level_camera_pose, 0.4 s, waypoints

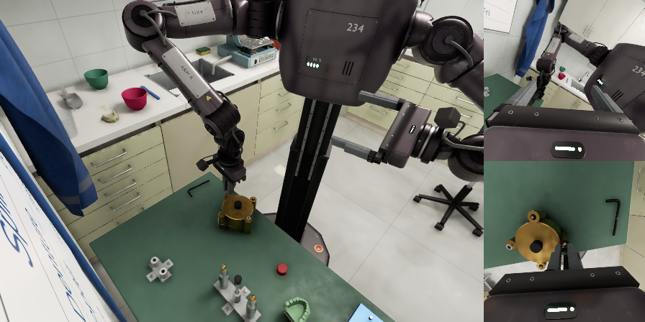R -14 660 599, 0 100 0, -61 0 80, 12. L 232 292 464, -78 7 62, 54 -44 72, 110. Camera 1631, 3 67 74, 100 -4 0
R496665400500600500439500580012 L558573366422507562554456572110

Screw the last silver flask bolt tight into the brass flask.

R496667400500600500439500580000 L558573366422507562554457572110
